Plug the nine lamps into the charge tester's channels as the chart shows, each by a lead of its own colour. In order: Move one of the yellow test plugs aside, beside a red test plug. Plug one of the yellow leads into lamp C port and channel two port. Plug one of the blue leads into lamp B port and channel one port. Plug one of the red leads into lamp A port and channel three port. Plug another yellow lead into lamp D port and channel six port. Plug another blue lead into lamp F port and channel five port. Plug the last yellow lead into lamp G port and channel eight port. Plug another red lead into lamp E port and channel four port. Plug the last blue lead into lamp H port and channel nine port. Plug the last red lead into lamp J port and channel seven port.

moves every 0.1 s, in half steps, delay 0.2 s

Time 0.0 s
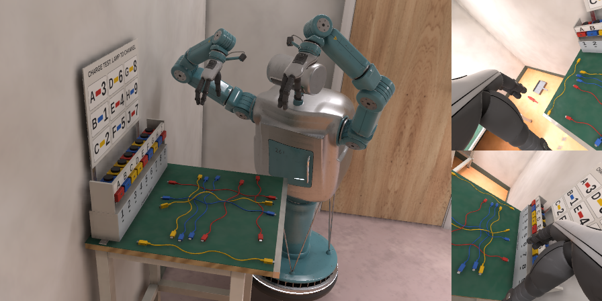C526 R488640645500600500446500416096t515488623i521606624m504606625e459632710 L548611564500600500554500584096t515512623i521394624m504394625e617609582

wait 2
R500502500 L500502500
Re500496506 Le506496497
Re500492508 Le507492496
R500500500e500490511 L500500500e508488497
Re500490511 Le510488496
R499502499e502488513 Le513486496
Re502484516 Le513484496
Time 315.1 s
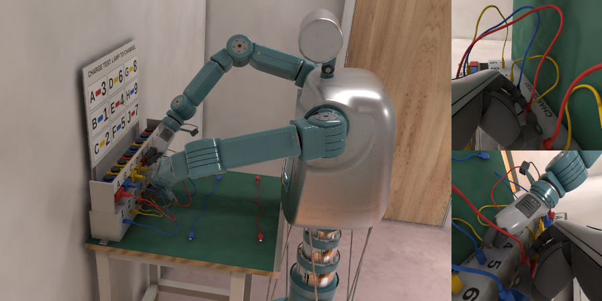C526 R438680586444582509486501401004t518534606i518559607m507545563e511594638 L436704573435575516474497404003t521466606i519441608m506455564e487626491

Rt500497501i500502500 Lt496506501i498494500m500501508
R500500500t500497500i500503500 Lt498505500
Lt499502499i499498500
Rm500499503
Rm500499507 Li500501500
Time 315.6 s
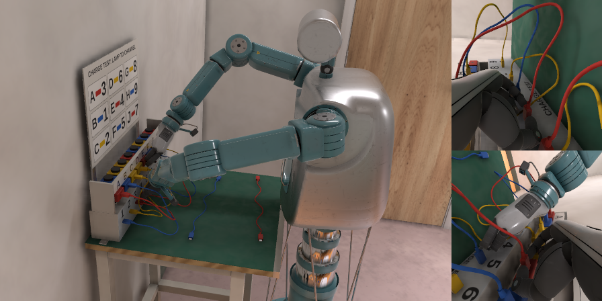C526 R438680587444582509486501401009t518530606i518563607m507545563e511594638 L436704573435575516474497404011t517471607i517434608m506457574e487627491

Ri500501500m500498507 Lt501500500
Rm500499507
Rm499500505
hold
L502502500
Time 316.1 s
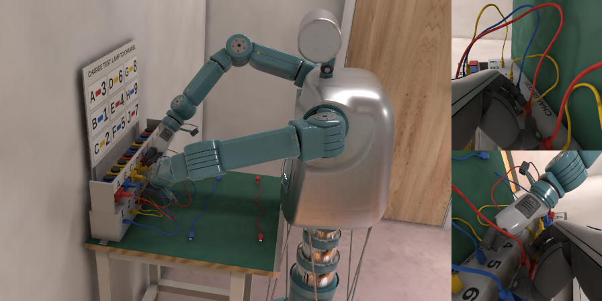C526 R438680586444583509486501401009t518530606i518564607m507543572e511594638 L436704573435575515474497404010t517471606i517435608m506457574e487627491

Rm500500501
Lt501500501
hold
hold
R508502497498504502500
R516502497498508502500
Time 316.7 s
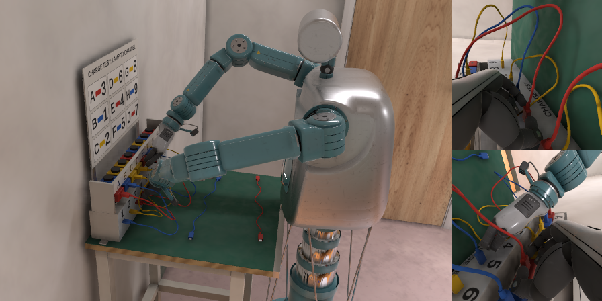C526 R438680586444583509486501401009t518530606i518564607m506543574e511594638 L436704573435575515474497404010t518471607i517435608m506457574e488627490

R520502498498506502500
R520500496
Lt499500500
R504502499
Lt499501499
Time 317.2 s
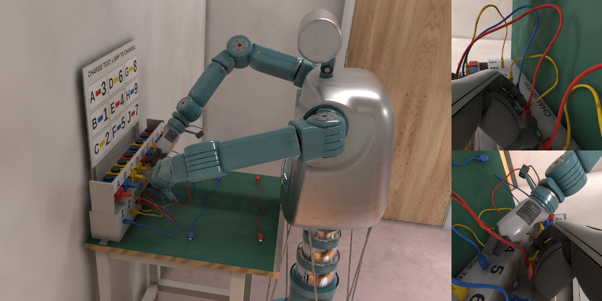C526 R442681586443582510482500402009t518530606i518564607m506543574e513597645 L436704573435575515474497404009t518470607i517435608m506457574e488627490

Rt500505500i500496500
R502498500
Ri500496500
Rt500500499i500499499 Lt500500501
Rt500505497i501495497m500500498
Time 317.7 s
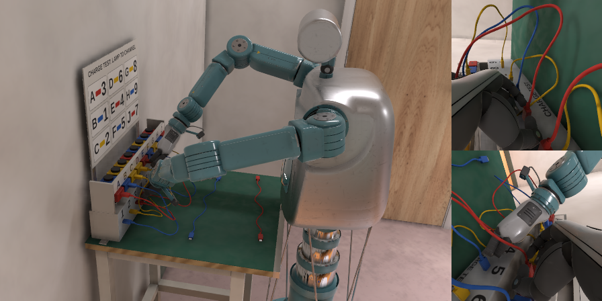C526 R442681586443582510482500402003t518534606i518561607m506543574e513597645 L436704573435575515474497404010t517471606i517435608m506457574e488627490

Rt500500501i500499501m500500501
Rt500502499i500496499m500500499
Rt500498502i500501502m500500502
Rt500502499i500497499m500501500 Lt501501500
Rt500499501i500501501m500500501
R500502500
Rm500500501
R498502500
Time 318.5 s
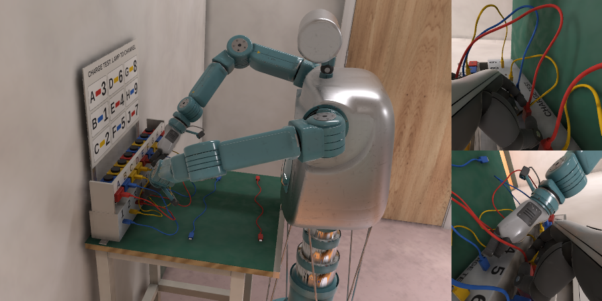C526 R442681586443582510482500402000t518536606i519558607m506543574e513597645 L436704573435575515474497404010t518471607i517435608m506457574e488627490

R496500501
R496500501
R494500501
R492500501 Lt500501500
R492500501t499499500
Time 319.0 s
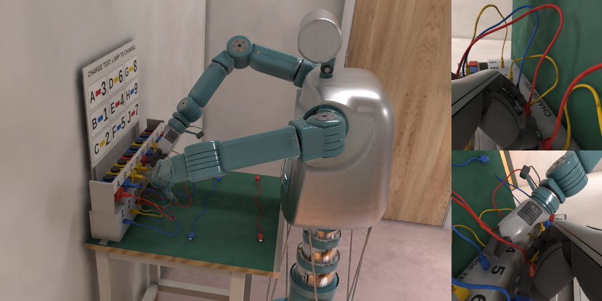C526 R442681586443582510482500402001t519535606i519559607m506543574e512597644 L436704573435575515474497404010t518471607i517435608m506457574e488627490

R491500504i499501501
R489498506t497499501
R487498506
hold
R485498507
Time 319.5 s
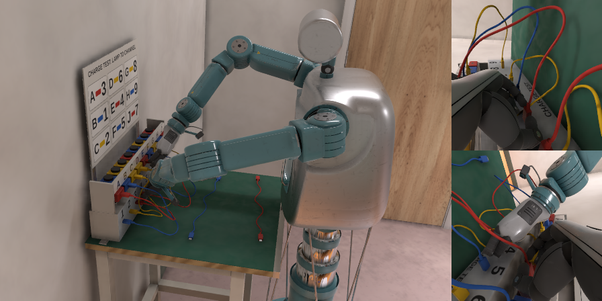C526 R442681586444582510483500401001t519535606i518559607m506543574e512597644 L436704573435575515474497404010t518471606i517435608m506457574e488627490

hold
Rt496500501i499502502
hold
Lt499500500
R483498507
Rt495499501i499503502
hold
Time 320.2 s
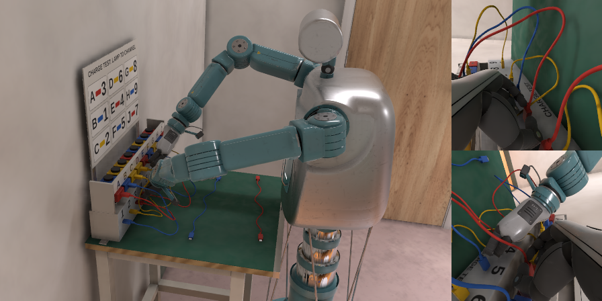C526 R442681586444582509483500401001t519535606i518558607m506543574e512597644 L436704573435575515474497404010t517471606i517435608m506457574e488627490

R485498507
R489498504 Lt501500500
R492500501t494499501
R496500501
R498500500t494496501i499504501
R498500500t495492502i500504499
Rt495492502
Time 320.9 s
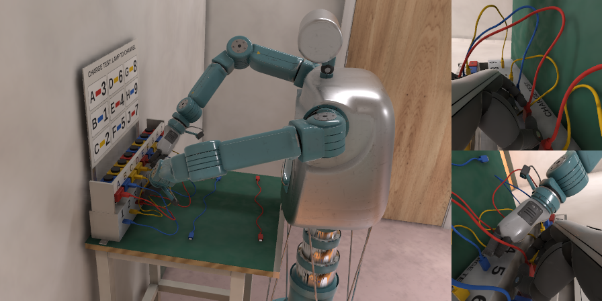C526 R442681586443582510482500402003t517534607i518561609m506543574e512597645 L436704573435575515474497404010t518471606i517435608m506457574e488627490

Rt496493501
Rt499496500
Rt504501498
Rt505502499
Rt504503499
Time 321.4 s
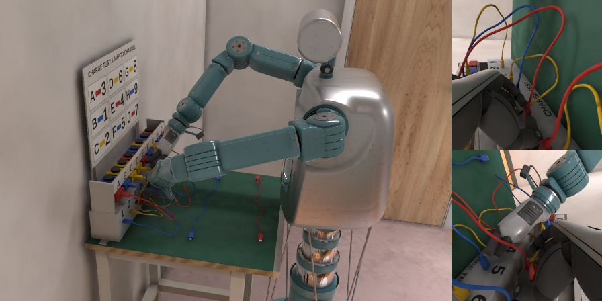C526 R442681586443582510482500402013t513527608i518565608m506543574e512597644 L436704573435575515474497404009t518471606i517435608m506457574e488627490

hold
hold
R510490500 L509486496t499500500
R521480504 L519472494
R531474515 L531456490
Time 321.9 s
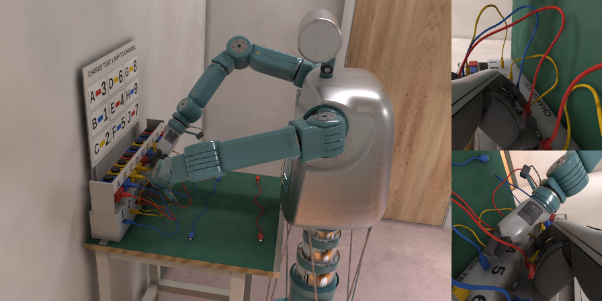C526 R442681586443582510482500402010t518530606i518565608m506543574e513597645 L437704573435575515474497404010t518471606i517435608m506457574e488627489

R539476525500502500500 L536444487t501500500
R543484537500512500500 L543430482t501500500
R546492542500522500500 L549420477
R544500541500530498500 L556416471500494498500
R539502535500534498500 L559420467500488498500
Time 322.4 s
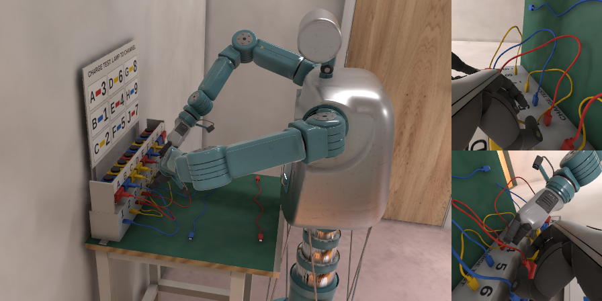C526 R452676593444582515474500403010t518530606i518565608m506543574e519595658 L447688569435575515474497404009t518471606i517435608m506457574e491623475

R534504532500536500500 L556440463501478496500
R532506533500536500500 L550466462501468496500
R532506533500534500500e509512515 L542490466501462496500
R530504531502534500500 L533502468503460495500
R530504531502536500500 L527508469503460495500
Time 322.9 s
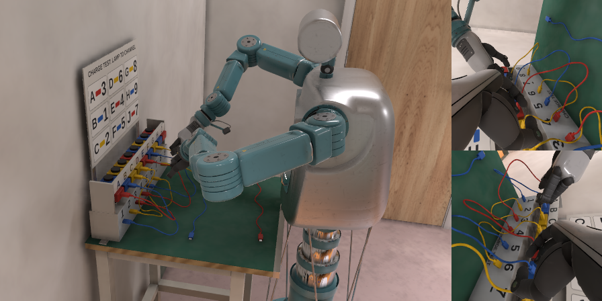C526 R462677603452582531446499416010t518530606i518565608m506543574e523600666 L460675559435576502496498400009t518471606i517435608m506457574e497624464

R532506531500536500500 L527510471503460495500e503522504
R532506533500534500500 L527510473501460496500
R530506533500534500500 L527510473501460494500
R532508529502536500500 L527510471501460494500
R533512526502536500500 L527512469501460496500
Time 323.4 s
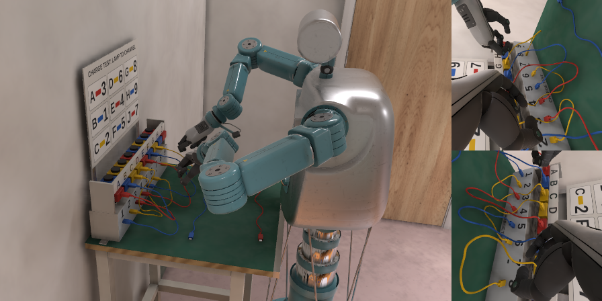C526 R471678612464582544422500437010t518530606i518565608m506543574e524603668 L468677550442579481531501405009t518471606i517435608m506457574e498631464

R531516525500536500500e490512490 L527518471501460496500
R533520522500534500500 L528522475501460496500
R532524519500534500500 L526530477500460498500
R533528516500536500500 L527536481500460498500
R533530514502536500500 L525542483500460500500
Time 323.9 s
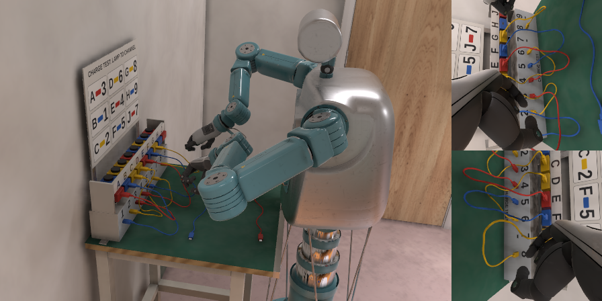C526 R480682618479582553406500465010t518530606i518565608m506543574e522608666 L475682542455582464563500422009t518471606i517435608m506457574e498639469

R533532512502534498500 L525546483500460500500e503542538
R533534512500534500500 L525550483498460500500
R533534514500536500500e488534480 L524550485498460500500
R533534514500536500500 L524550487500462498500e499524539
R533534512502534500500 L524548487502462498500e463464556
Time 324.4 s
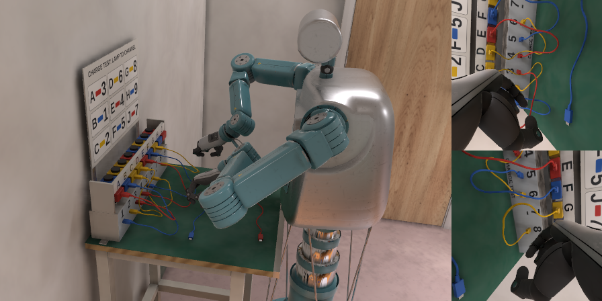C526 R489691622498582557400500496010t518530606i518565608m506543574e519618661 L483694537471582450587500450009t518471606i517435608m506457574e500651478

R531540513502532500500 L516546487500462500500e449436566
R529548513500530500500 L503544485498462500500e464454559
R524554510500524500500 L484542491500468500500e483480540
R518554507500516500500 L465536498500476500500e492494522
R509546502500508500500 L456524504500486500500e496498511
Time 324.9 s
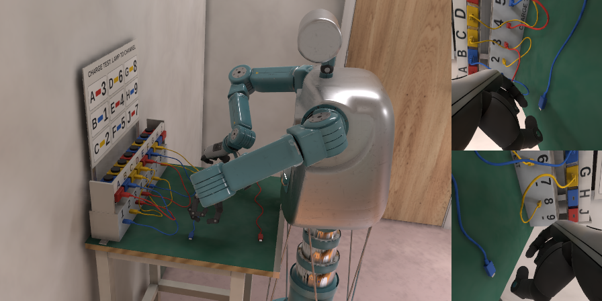C526 R498702625514582556403500524010t518530606i518565608m506543574e518629658 L485707534488582444598500480009t518471606i517435608m506457574e492642491

R502536502500504500500 L460512505e499496504
R500520500 L476504504502498500500
hold
hold
hold
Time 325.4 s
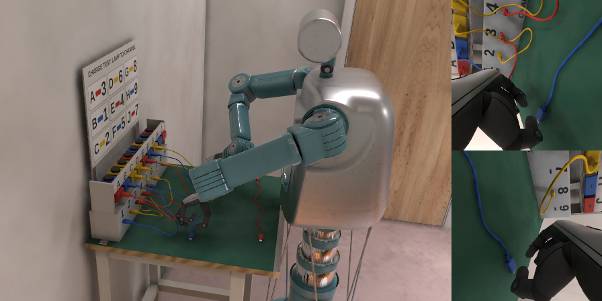C526 R499710626516582555404500528010t518530606i518565608m506543574e519634656 L478710535493582443599500487009t518471606i517435608m506457574e492642493

R500510500 L500510500
R500520500498500500500 L498520502
R498528500 L498526502
R498528502 L500526502
R500524500 L500524500
R500518500 L500518500
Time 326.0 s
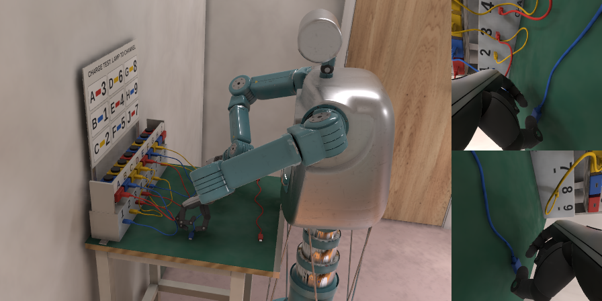C526 R499714626516582555404500528010t518530606i518565608m506543574e520637655 L478714535493582443599500487009t518471606i517435608m506457574e493644494

R500510500 L500510500
R500504500 L502506500500500498500
Rt500499500
hold
Rt500501500i500497500 Lt500498501i500502501
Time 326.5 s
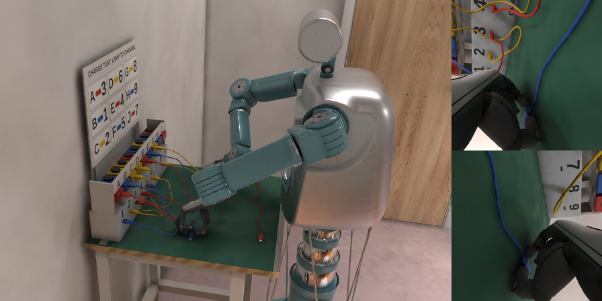C526 R499717626516582555404500528009t518530606i518565608m506543574e520638655 L478717535493582443599500488009t517470606i518435607m506457574e493645494

Rt500504500i500495500 Lt500495501i500505501
hold
Rt500504500i500495500 Li501505500
R502504500i500495500 Li501505500
Rt500498500i500500501 Lt500502500i500501500
Rt501503498i501495498m500500498 Lt501497497i501506497m500500499
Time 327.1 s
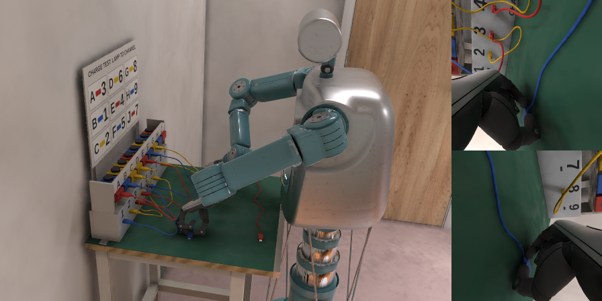C526 R498717626516582555404500528004t517533606i518561608m506543574e520638655 L477717535493582443599500488004t517466607i518438608m506457574e493645494

Rt501510494i502489494m500500497 Lt502491494i502511494m500500497
Rt502515492i503485491m500500497 Lt502486491i503515491
Rm500500497 L502504500t502486493i503514493m500500497
Rt502516492i503484492m500500497 Lt502485492i503516492m500500497
Rm500500497 Lm500500497
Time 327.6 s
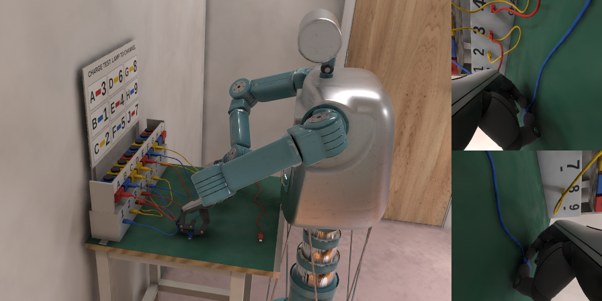C526 R499717626516582555404499528003t518534605i519560607m506543572e520638655 L478717535493582443599500488003t518466605i519439607m506457572e493645494

Rm500500497 Lm500500497
Rm500500497 Lm500500497
hold
Ri503484491m500500497 Lm500500497
hold
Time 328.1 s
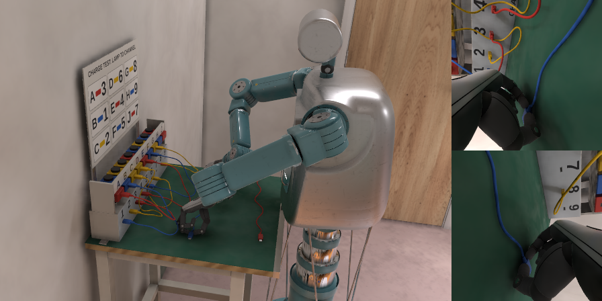C526 R499717626515582555404500528003t518534606i518560608m506544567e520638654 L478717535493582443599500488002t518466606i519440607m507457567e493645494

R502500502 L502502498
R502496502m500501498 L502496498m500499498
R502488500 L502488498
R500480500t502514492i501486491 L500480498t502486492i502514492
R500474500t501510495i500490494m500501499 L500474500t501490495i501510495m500499498
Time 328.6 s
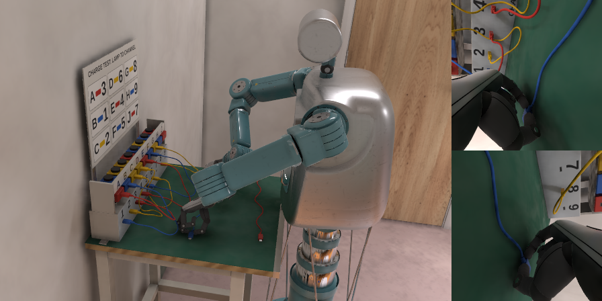C526 R499716626516582555404500528003t518534606i520559608m506544564e520638655 L478716535493582443599500487002t518466606i519440608m507456564e493645494

R500474502t501507497i500493496m500501499 L500474500t501494497i500507497e492484499
R500482500 L500484500m500499499
R500494500t501507496i501493496 L500494500
hold
hold
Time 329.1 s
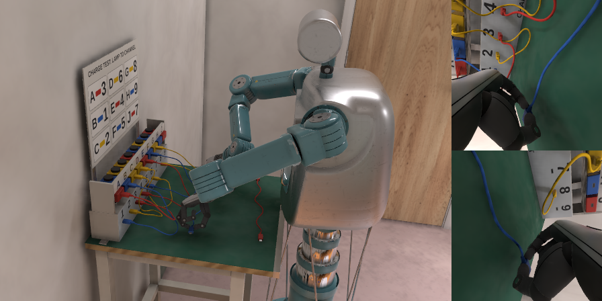C526 R499711626516582555404500528004t518534606i519559608m506545562e520635657 L478711535493582443599500487004t518466606i518440608m507455562e492642493

hold
hold
hold
R500498502500494500500 L501492508500506500500
R498494502500486500500 L503482518500512500500
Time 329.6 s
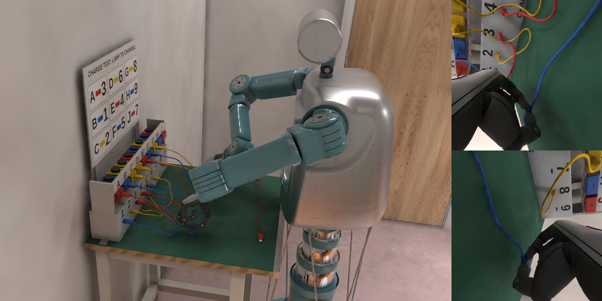C526 R499711626516582555404500528004t518533606i518559608m506546562e520635656 L478711535493582443599500487004t518466606i518440608m507455562e492642493

R497488505500480500500e500476512 L503472526498520500500
R497484507500476500500e501470518 L504466532498524500500
R498484509498470500500e507466525 L507460539500528500500
R498482511498466500500 L508454545500532500500
R496478511498464500500 L507448550500536500500
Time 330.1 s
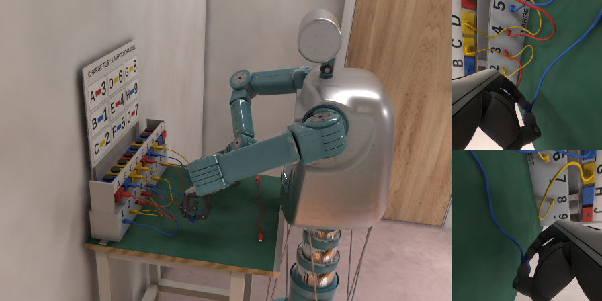C526 R498708627505582556400500509004t518533606i518559608m506546562e520630661 L479703542483582445595499470004t518466606i518440608m507455562e490638496

R498478511498462500500e532478551 L507448550500538500500
R496478511498460500500e550494564 L507446551500540500500
R496480511500460500500i501492496e559500566 L508446553500540500500
R492480512500460500500t501510495i502491495e565496563 L504448556500540500500
R488482512498460500500t501511494i502489494e561484556 L501454559500540500500
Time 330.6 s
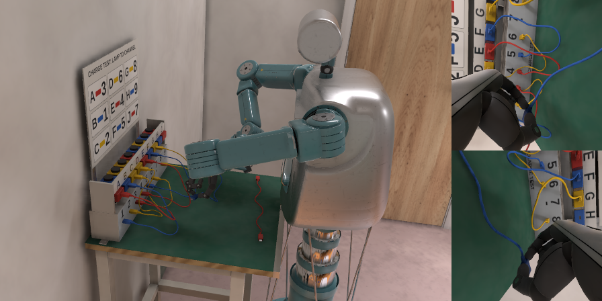C526 R496702630486583554403500475004t518533606i518559608m506546562e530625674 L480689556465581454579500439004t518466606i518440608m507455562e487627500

R483486515498460500500t501513493i502488493 L494460566500540500500
R477490517500458500500t501515492i502486491 L489464573500538500500e496464521
R469492518500458500500t501516491i503485490 L482470579500538500500t500493496i502508496m500500501e496464523
R465496519498460500500 L477476584500540500500i502507496e498470523
R461498519498460500500t502517491i500484490 L473480586502540500500t500492495i502509495e500478522
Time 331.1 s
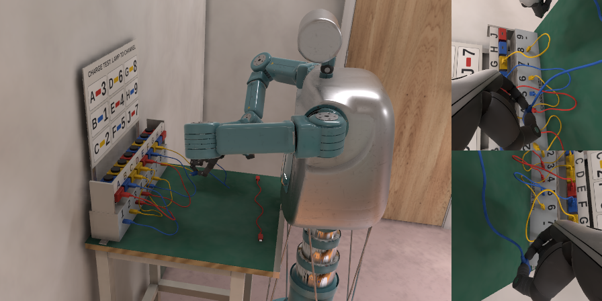C526 R490699633467583545419500441003t518534606i522559608m506546562e543618685 L477679574451581468553499415004t518466606i518440608m507455562e485617505

R459500520498460500500 L472480589502540500500t500490495i501510494e500480524
R457500520500460500500 L472484589502540500500t501488494i502512493e503484528
R459500518500460498500 L472484591502540500500t501486493i502513492
R457500518498460498500 L470484589502540500500t502485492i503514491
R457502518498460500500 L468486589500540500500t502484492i502515491
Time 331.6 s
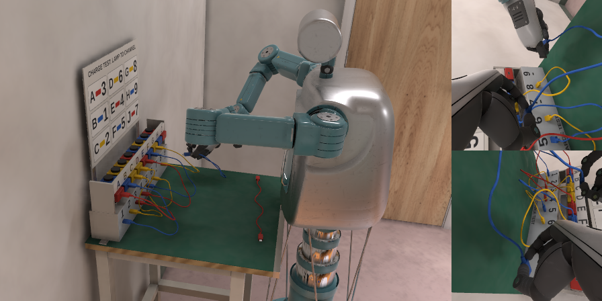C526 R479698638453583530445500416004t518534607i518559608m506546562e548611688 L470674598443581488520499402003t518466606i519441608m506455563e486612513

R452504517500460500500 L463494588500540498500t502484491
R450506513500462500500 L460506583502538498500
R444516504500466498500 L455522567502530500500e512524545
R442524494500472500500 L454536549502524500500e511548539
R443524490500480500500 L455538533502516500500e511554528
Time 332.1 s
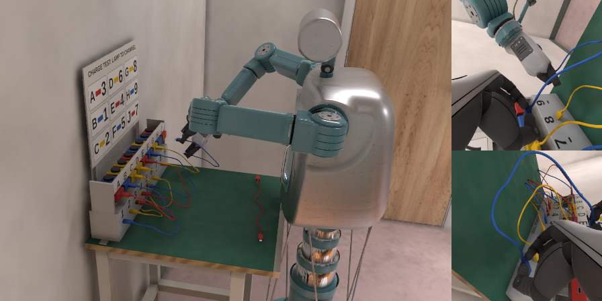C526 R466700641446583512477499403004t518534607i518559608m506546562e542611685 L461674621442581507487499401004t518466606i518441608m506455563e489612525

R450518493500488500500 L459530522502510500500e512548522
R463508497498494500500t502516491i503485491 L468518512e509536517
R474504501t502514492i503486492 L475508507e508522511
R486500503t501510495i502490495 L486502503500500502500t501486492i503514491
R494498499t501508496i501492496 Lt501490495i502510494m500500499
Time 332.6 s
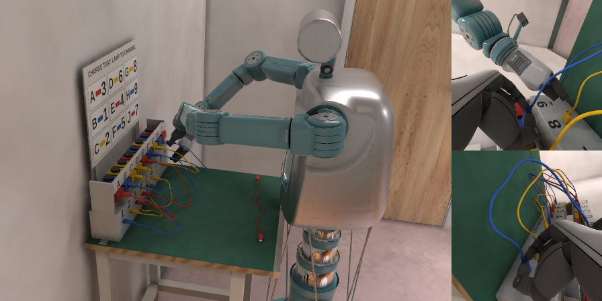C526 R454704640445584506488499401004t518534607i519559608m506546562e533618678 L451680627444582512479500402004t518466606i518441608m506455563e491623531

Lt500494497i501507496
hold
hold
hold
R498500502504498499500 L498500498502498498500
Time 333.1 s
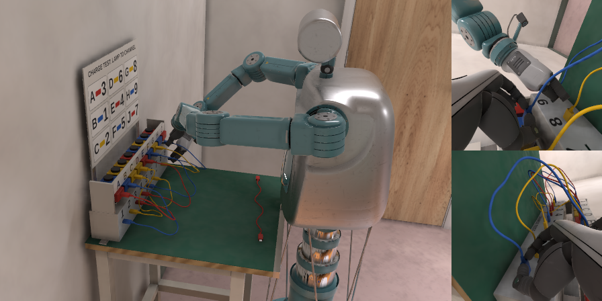C526 R453704639445583506488498401004t518533607i519559608m506546562e533618678 L451680627443581512478500402004t518466606i518441608m507455562e491623531

R497498505 L496498499503498493500e499512496
R492498503504498497500 L492498499
R492498501 L492500499502498498500e502516502
R494500501 L492500501e505514503
R496500501 L494502501e505514503
